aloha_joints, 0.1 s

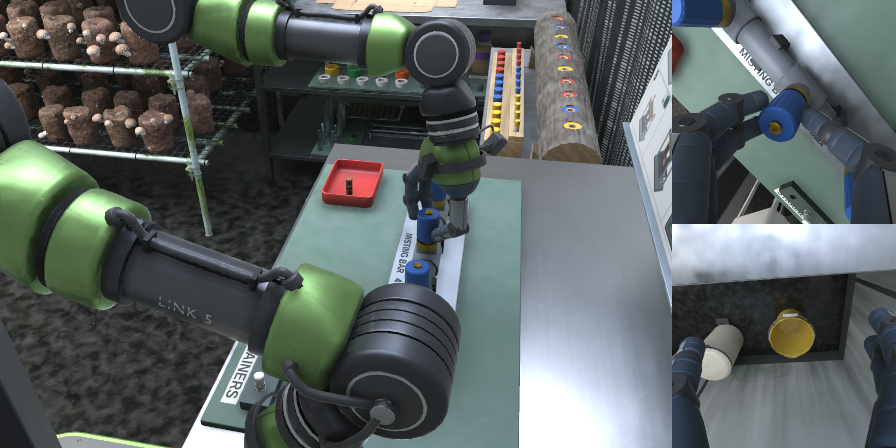R joints 5 44 32 -3 -116 -5, 624 -271 88, 0 0 -100, 100 0 0, 126, tips 0 -75 146, 12 74 147, -12 74 147. L joints -6 39 50 16 -73 132, 684 161 117, -20 24 -95, 60 -74 -31, 26, tips 0 23 145, 12 -21 147, -12 -21 147. Torso joints 829. Base. Camera 728 -549 617, -20 79 -58, 98 21 -4
[-0.101, 0.674, 0.865, 0.283, -1.271, 2.309, 0.21, 0.000, 0.023, 0.145, 0.012, -0.021, 0.147, -0.012, -0.021, 0.147, 0.081, 0.776, 0.558, -0.058, -2.029, -0.088, 1.00, 0.000, -0.075, 0.146, 0.012, 0.074, 0.147, -0.012, 0.074, 0.147, 0.829, 0.000, 0.000, 0.000]

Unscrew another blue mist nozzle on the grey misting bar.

[-0.103, 0.664, 0.885, 0.370, -1.439, 1.841, 0.26, 0.000, 0.025, 0.145, 0.012, -0.025, 0.147, -0.012, -0.024, 0.147, 0.081, 0.775, 0.560, -0.058, -2.030, -0.088, 1.00, 0.000, -0.075, 0.146, 0.012, 0.074, 0.147, -0.012, 0.074, 0.147, 0.829, 0.000, 0.000, 0.000]
